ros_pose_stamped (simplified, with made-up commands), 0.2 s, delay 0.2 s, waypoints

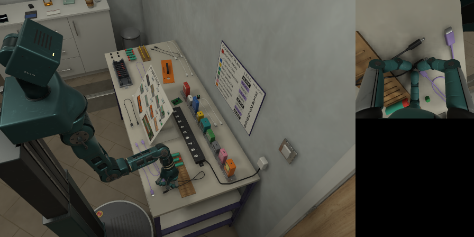R 383 -9 3, -17 -2 -98, -58 81 8, 15, tips 0 -16 137, 14 8 136, -14 8 136. Base. Camera 226 -608 1298, 22 60 -77, 95 -33 1
pose: {position: {x: 0.3829, y: -0.0094, z: 0.0028}, orientation: {x: 0.305, y: -0.948, z: -0.017, w: 0.086}}
gripper: {position: 0.0152}
thumb: {thumb_x: 0.0000, thumb_y: -0.0160, thumb_z: 0.1369}
index: {index_x: 0.0135, index_y: 0.0078, index_z: 0.1356}
middle: {middle_x: -0.0139, middle_y: 0.0080, middle_z: 0.1364}
base: {forward: 0.0000, left: 0.0000, turn_left: 0.000}

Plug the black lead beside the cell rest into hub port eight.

pose: {position: {x: 0.3826, y: -0.0086, z: -0.0121}, orientation: {x: 0.305, y: -0.949, z: -0.017, w: 0.084}}
gripper: {position: 0.0154}
thumb: {thumb_x: 0.0000, thumb_y: -0.0160, thumb_z: 0.1370}
index: {index_x: 0.0139, index_y: 0.0076, index_z: 0.1367}
middle: {middle_x: -0.0141, middle_y: 0.0081, middle_z: 0.1363}
base: {forward: 0.0002, left: 0.0000, turn_left: 0.000}
